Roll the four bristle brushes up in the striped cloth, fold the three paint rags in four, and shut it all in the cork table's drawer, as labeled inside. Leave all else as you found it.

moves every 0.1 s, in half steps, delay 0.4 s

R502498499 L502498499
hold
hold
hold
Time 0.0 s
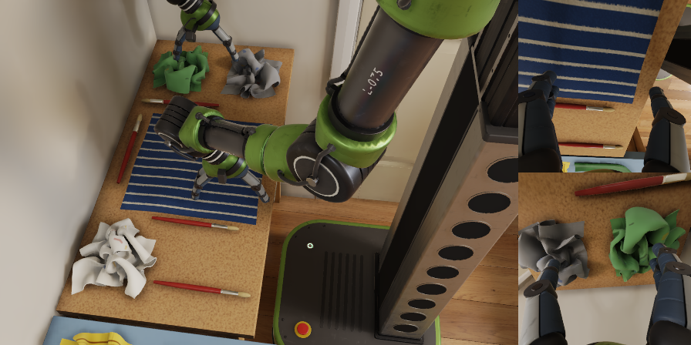C555 R461712488500600500401500514126t500425646i512574647m488574647e519625460 L479725393500600500599500487126t500575645i512426647m488426647e523631348

hold
L502500499
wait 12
Rt500501500i500499500m500499500 Lt500499500i500501500m500501500
R499500496500494500500t500509500i500491500m500491500 L498498497500506500500t500491500i500509500m500509500
R497500492500488500500t500512500i500488500m500488500 L497498495500512500500t500488500i500512500m500512500
R495500489500480500500t500511500i500489500m500489500 L493496493500520500500t500489500i500511500m500511500
R492502486500474500500t500510499i500490499m500490499 L491496491500526500500t500489500i500511500m500511500
R491502484500470500500t500511500i500489500m500489500 L490494490500530500500t500489500i500511500m500511500
R490502483500468500500t500511500i500489500m500489500 L490494490500532500500t500489500i500511500m500511500
R488502484501468502500t500512500i500488500m500488500 L489494488500532500500t500489500i500511500m500511500
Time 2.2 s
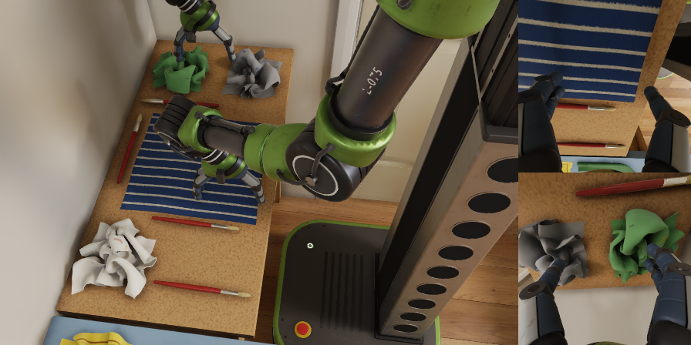C555 R461713487500600500400500508109t500436646i512562647m488562647e518625460 L478725392500600500598500482110t500564646i512437647m488437647e522630348

R488504484501468502500t500511497i500489496m500489496 L487494489500532500500t500489498i500511497m500511497
R488504484500468500500t500511493i500489492m500489492 L487494489500532500500t500489494i500511493m500511493
R490504483500468500500t500512486i500487485m500487485 L487494489500532500500t500488488i500512487m500512487
R488502484500468500500t500512486i500488487m500488487 L487496489500534500500t500488486i500512487m500512487
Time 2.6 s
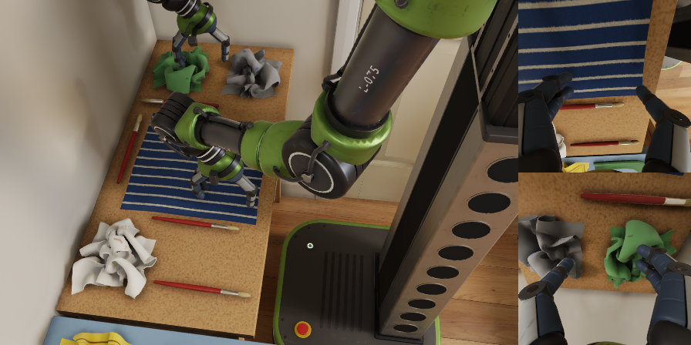C555 R459713485500600500400500493087t500447646i512551647m488551647e518625459 L476724391500600500594500467087t500553646i512448647m488448647e521630349

R490502483500466500500t500511490i500489491m500489491 L489496491500534500500t500489489i500511490m500511490
R490502483500466500500t500511496i500490497m500490497 L490494490500534500500t500489494i500510495m500510495
R490502483500466500500t500510499i500494499m500494499 L490494490500532500500t500490498i500509499m500509499
R488502484501468502500t500505500i500495500m500495500 L489494488500532500500t500494500i500505500m500505500
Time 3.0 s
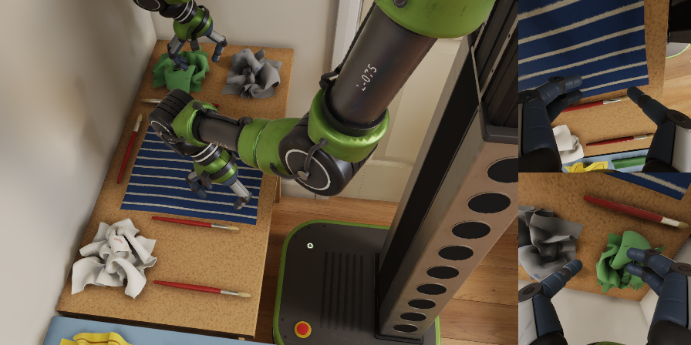C555 R457714483500600500403500476055t500462636i512535636m488535636e517625457 L474723389500600500587500451057t500538638i512464638m488464638e520630350

R488504484501468502500t500501500i500499500m500499500 L487494489500532500500t500495500i500505500m500505500
R488504484501468502500t500505498i500495499m500495499 L487494489500532500500t500497499i500502499m500502499
R490504483500468500500t500502500i500498500m500498500 L487494489498532501500t500491495i500507497m500507497
R490502483500468500500t500505498i500496499m500496499 L487496489500532500500t500497498i500502499m500502499
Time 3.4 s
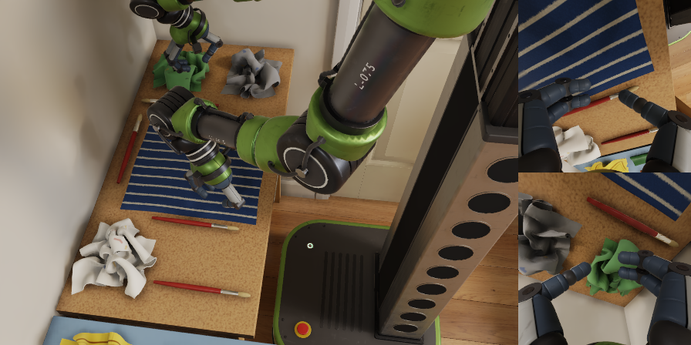C555 R455715480500600500409500458032t500475630i512524630m488524630e517625455 L472723388501600500576500435032t500525630i512476631m488476631e520630351

R490502483500468500500t500499501i500500501m500500501 L487496489500534500500t500494498i500505499m500505499
R488502484500466500500 L489496488500534500500t500503503i500499502m500499502
R488504484500466500500 L490494490501534502500
R490504485500466500500 L490494490501532502500t500504502
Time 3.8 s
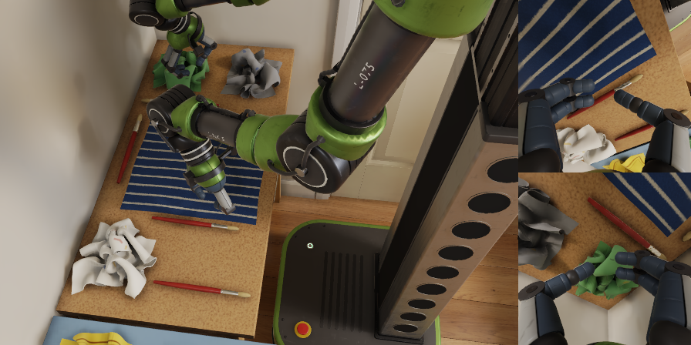C555 R453716477500600500419500442026t500479629i512521630m488521630e517625453 L470722386500600500563500423021t500519627i512481629m488481629e520630351

R490502483500468500500 L489494491500532500500
R490502483501468502500 L487494489498532501500i500499500m500499500
R488502484501468502500 L487494489498532501500
R488504484500468500500 L487494489500532500500
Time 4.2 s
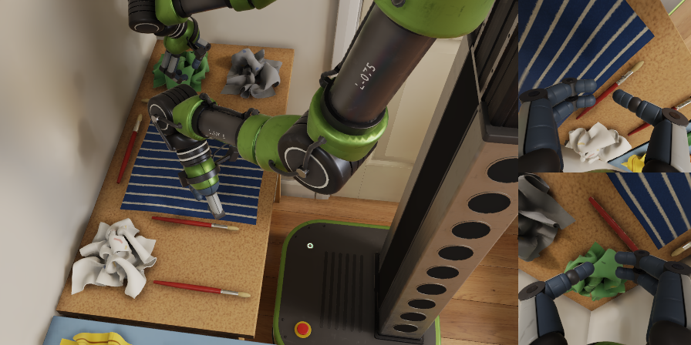C555 R451716475500600500431500428026t500478630i512521631m488521631e517626452 L468721385501600500547500412022t500520629i512481631m488481631e520630351

R488502484498468501500 L487494489500534500500
R490502485500468500500 L487494489500534500500
R490502483500466500500 L487496489501534502500
R490504483500466500500 L490496490500532500500
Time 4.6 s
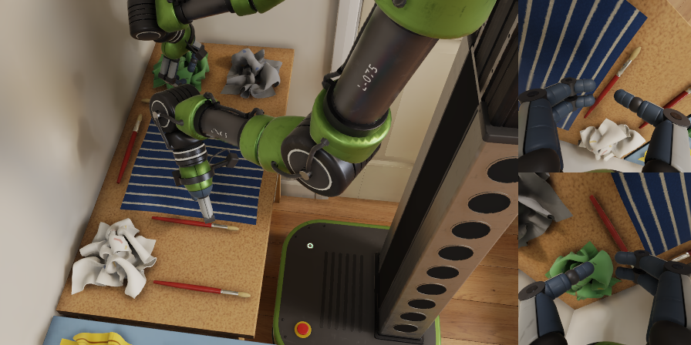C555 R449717472500600500445500417026t500478630i512521631m488521631e518626450 L465721383500600500531500405024t500521629i512480631m488480631e521630350

R490504483500466500500 L490496490500532500500
R488504484500468503500 L489494491500532500500
R490502485500468503500 L489494491501532502500
R491502487501472502500 L489494491500528503500
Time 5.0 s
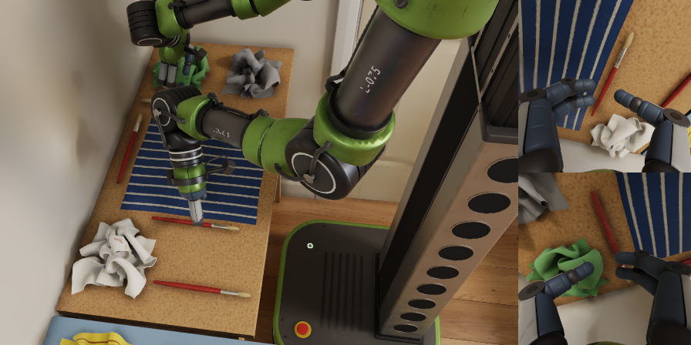C555 R447718470501600500461500408026t500478630i512521631m488521631e519626449 L463720382500600500512500401024t500521629i512480631m488480631e522630349

R493500490500478500500 L491496491498522501500
R497500492
L498498497500506500500
hold
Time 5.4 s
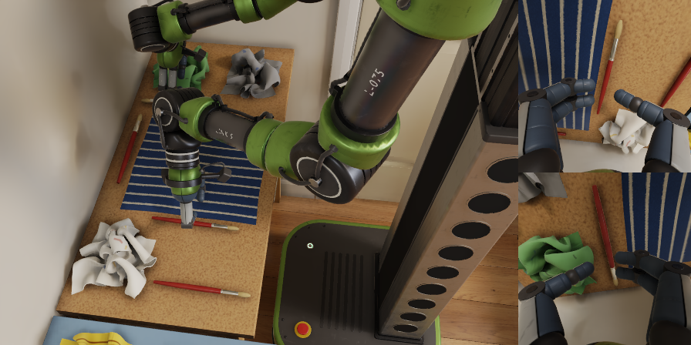C555 R445718467500600500479500402026t500478630i512521631m488521631e520627448 L461719380501600500494500400024t500521629i512480631m488480631e524631348

hold
hold
hold
hold
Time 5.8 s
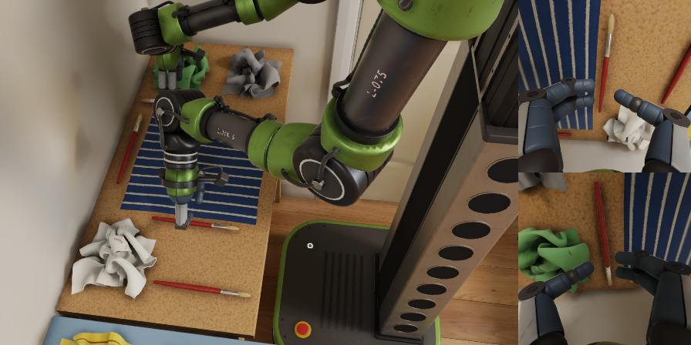C555 R444719466500600500486500401026t500478630i512521631m488521631e521627448 L460719380500600500487500401024t500521629i512480631m488480631e525631347

L504498499
R503498498
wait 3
R500506500500498500500 L502508499
R500516500 L502518499500502500500
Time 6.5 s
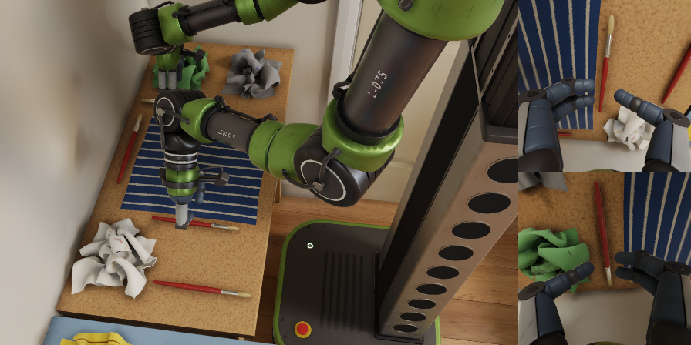C555 R444719466500600500486500401026t500478630i512521631m488521631e521627448 L460719380500600500487500401024t500521629i512480631m488480631e525631347

R498530501 L502532499
R497540500501498502500 L502540499
R497548500 L502548499500502500500
R497550500500496500500 L502548499
R497542500 L502542499
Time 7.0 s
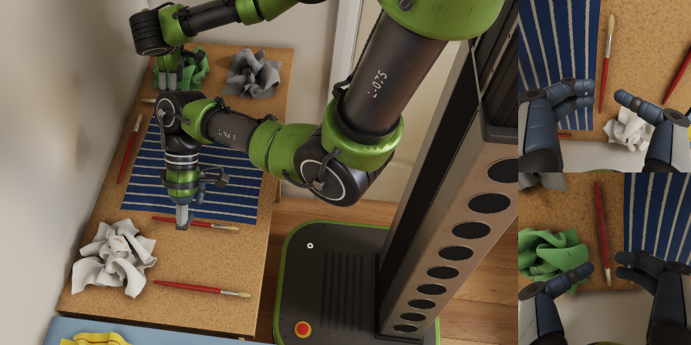C555 R444720466500600500487500401026t500478630i512521631m488521631e520627448 L460720380500600500487500401024t500521629i512480631m488480631e525631347

R499532498 L503534498
R499520498 L502522499501502502500
R502508499
hold
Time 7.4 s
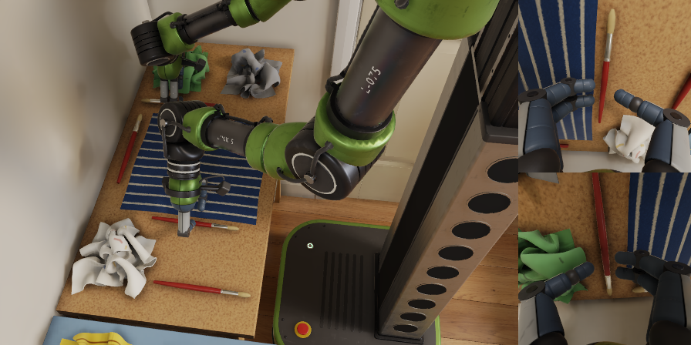C555 R444727466500600500488500401026t500478630i512521631m488521631e515625448 L460727379501600500486500401024t500521629i512480631m488480631e522630349

L503500498500500500500
L503498498
hold
hold
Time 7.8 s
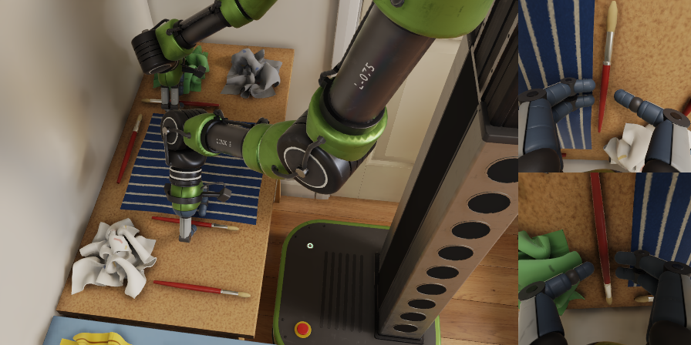C555 R443732466500600500489500401026t500478630i512521631m488521631e509622448 L460732379500600500485500401024t500521629i512480631m488480631e520630351

R502500499 L502500499
L502502499
R502500499
R502500499 L502502499
R502502499 L503502500
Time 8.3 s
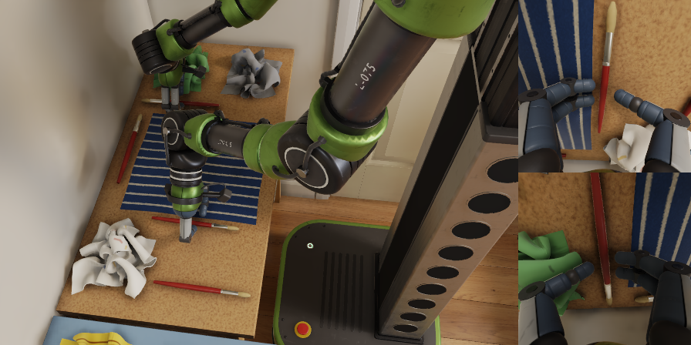C555 R443732466500600500489500401026t500478630i512521631m488521631e509622448 L460732379500600500485500401024t500521629i512480631m488480631e520630351

hold
L501502502
R502500499 L500502500
R503502500
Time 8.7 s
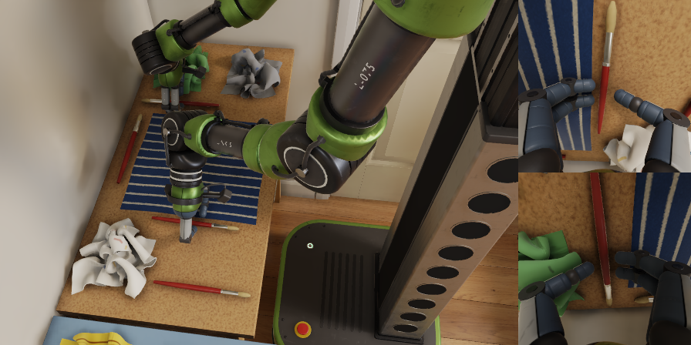C555 R443732466500600500489500401026t500478630i512521631m488521631e509622448 L460732379500600500485500401024t500521629i512480631m488480631e520630351

L502502499
hold
R502500499
hold
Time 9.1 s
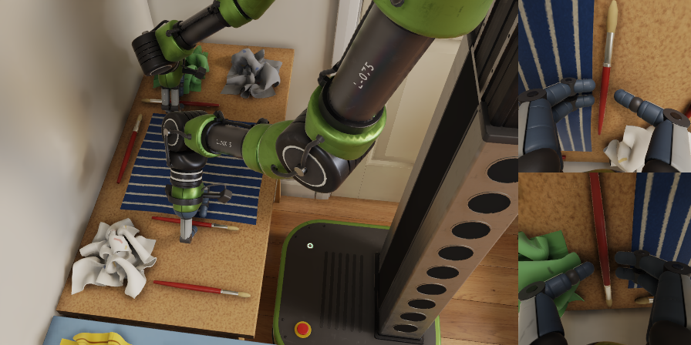C555 R443732466500600500489500401026t500478630i512521631m488521631e508622448 L460733379500600500485500401024t500521629i512480631m488480631e519630351

hold
hold
Rt500504500i500495500m500495500 Lt500496500i500505500m500505500
Rt500505500 Lt500495500
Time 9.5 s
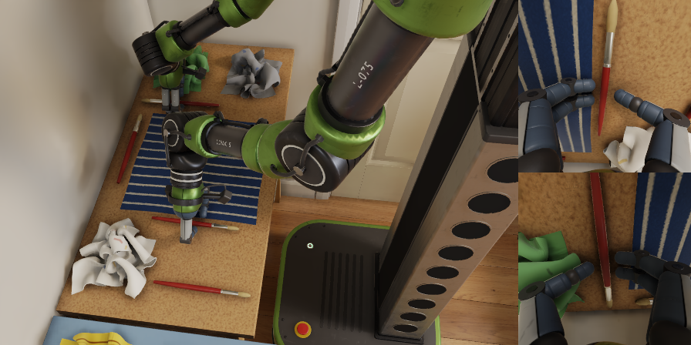C555 R443733466500600500489500401026t500478630i512521631m488521631e508621448 L460733379500600500485500401024t500521629i512480631m488480631e519629351

Rt500505500i500494500m500494500 Lt500495500i500505500m500505500
Rt500505500i500494500m500494500 Lt500495500i500505500m500505500
Rt500505500i500494500m500494500 Lt500495500i500505500m500505500
Rt500505500i500494500m500494500 Lt500495500i500505500m500505500
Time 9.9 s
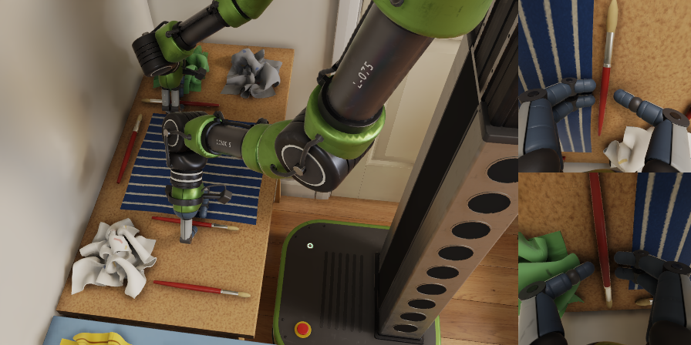C555 R443733466500600500489500401023t500479630i512519631m488519631e507621448 L460733379500600500485500401020t500519629i512482631m488482631e519629352

Rt500505500i500494500m500494500 Lt500495500i500505500m500505500
Rt500505500i500494500m500494500 Lt500495500i500505500m500505500
Rt500501499i500499499m500499499 Lt500495500i500505500m500505500
Rt500503498i500497498m500497498 L502500499t500499499i500501499m500501499
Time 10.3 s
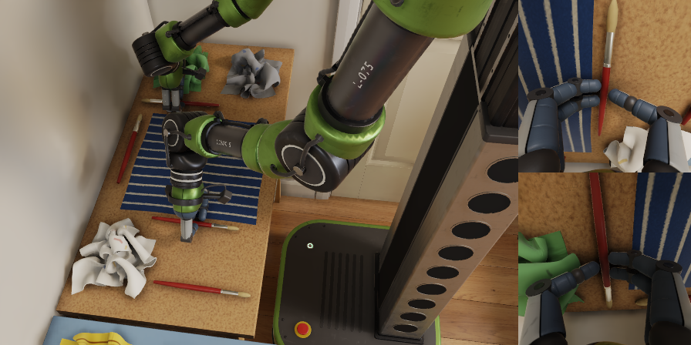C555 R443733466500600500489500401010t500486630i512512631m488512631e507621448 L460733379500600500485500401008t500513629i512488631m488488631e519629352

Rt500505497i500496497m500496497 Lt500498497i500503497m500503497
Lt500497497
R503500500 Li500504498m500504498
L502500499
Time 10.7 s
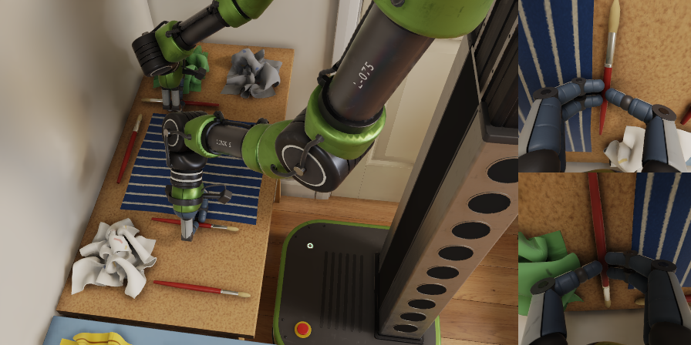C555 R443733466500600500489500401004t500488630i512509631m488509631e507621448 L460733379500600500485500401001t500509630i512491632m488491632e519629352

hold
hold
hold
hold
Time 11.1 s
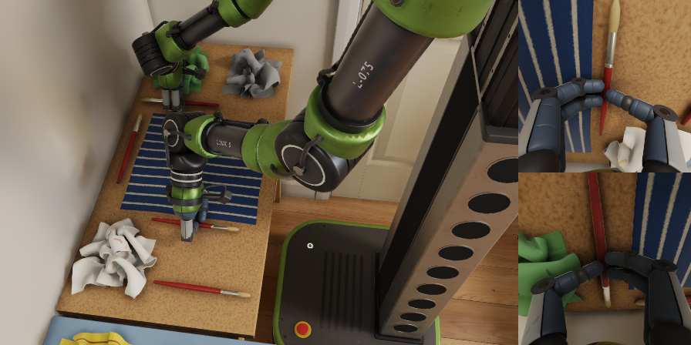C555 R443733466500600500489500401003t500489629i512509631m488509631e507621448 L460733379500600500485500401002t500510629i512491631m488491631e519629352

hold
hold
L502502499
hold
L502500499
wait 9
R502492499 L500494500
R502484499 L502486499
R500478500 L500478500
R502474499 L502474499
R503472500 L503474500
R504472499 L503474500
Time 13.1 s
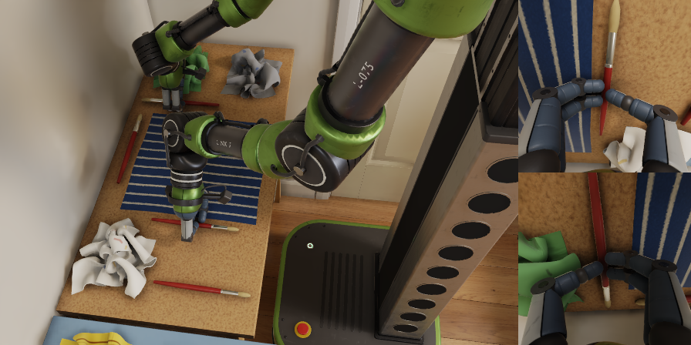C555 R443733466500600500489500401003t500489629i512509631m488509631e507621448 L460733379500600500485500401001t500510629i512491631m488491631e519630351

R503474500 L502474499
R502476499 L502476499
R502482499 L502482499
hold
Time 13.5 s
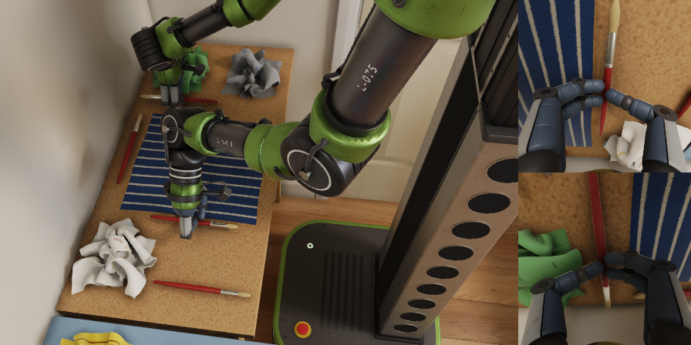C555 R443729466500600500489500401003t500489629i512509631m488509631e512623448 L460730379500600500485500401001t500510629i512491631m488491631e521630350

hold
hold
hold
L503498505500492500500
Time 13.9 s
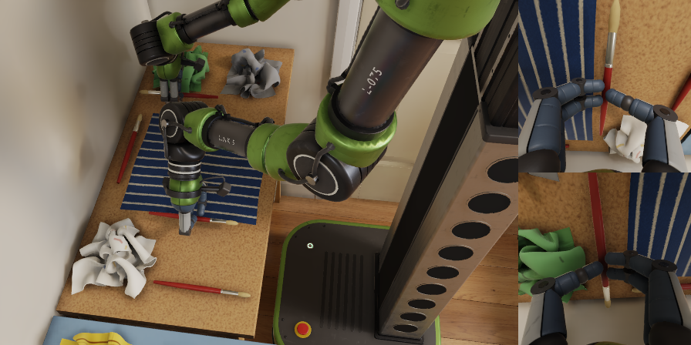C555 R443726466500600500489500401003t500489629i512509631m488509631e515625448 L460726379500600500485500401001t500510629i512491631m488491631e523631348

L506498513500484500500
L513498522500474500500t500497499i500504497m500504497
L518500529500466500500
L521500534500460500500
L521498537500456500500
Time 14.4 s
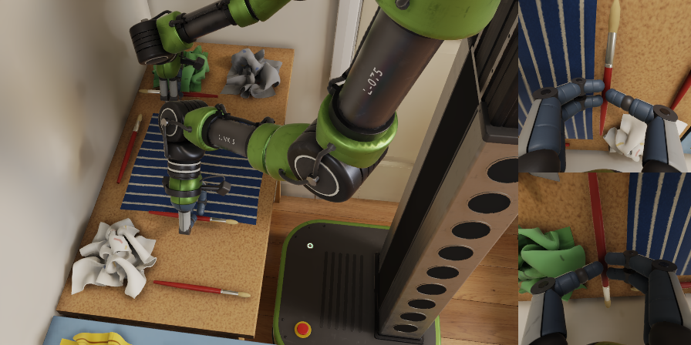C555 R443725466500600500489500401003t500489629i512509631m488509631e516625448 L461725379500600500486500401001t500510629i512491631m488491631e523631348

L522498538500456500500
L522498538500456500500
L522498538500456500500
L523500535500456500500
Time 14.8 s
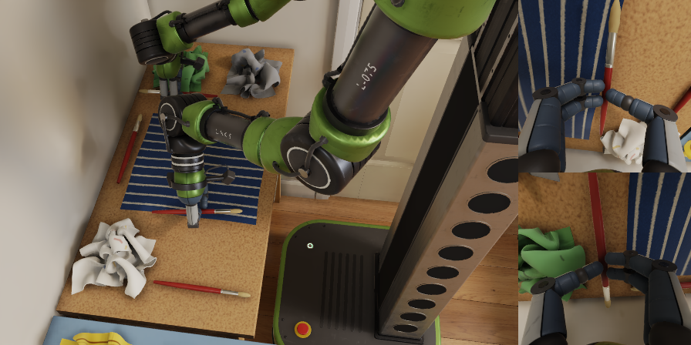C555 R443725466500600500489500401003t500489629i512509631m488509631e516625448 L463725384500600500505500400000t500510629i512491631m488493630e520629352

L521498537500456500500
L523500535502456499500
L521498537502456499500
L521498537502456499500
